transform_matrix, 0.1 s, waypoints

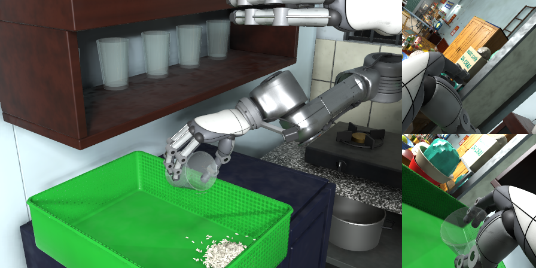R 657 400 159, 35 27 -89, 40 82 41, 56, tips 12 13 134, 26 84 136, 7 87 135, -11 85 132. L 442 524 504, 99 -2 -14, -4 -99 -13, 104, tips 9 10 133, 25 -112 135, 7 -113 135, -11 -113 131. Camera 202 975 539, 56 -74 -38, -80 -60 0
right matrix: -0.845 0.401 0.353 0.657 0.503 0.820 0.273 0.400 -0.180 0.409 -0.895 0.159; gripper: 0.056; thumb: 0.012 0.013 0.134; index: 0.026 0.084 0.136; middle: 0.007 0.087 0.135; ring: -0.011 0.085 0.132
left matrix: 0.140 -0.039 0.989 0.442 -0.133 -0.991 -0.020 0.524 0.981 -0.129 -0.144 0.504; gripper: 0.104; thumb: 0.009 0.010 0.133; index: 0.025 -0.112 0.135; middle: 0.007 -0.113 0.135; ring: -0.011 -0.113 0.131

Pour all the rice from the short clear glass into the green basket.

right matrix: -0.818 0.516 0.255 0.655 0.574 0.767 0.288 0.393 -0.047 0.382 -0.923 0.165; gripper: 0.042; thumb: 0.015 0.045 0.128; index: 0.024 0.066 0.132; middle: 0.006 0.078 0.133; ring: -0.011 0.080 0.130
left matrix: 0.139 -0.039 0.990 0.442 -0.134 -0.991 -0.020 0.523 0.981 -0.130 -0.143 0.505
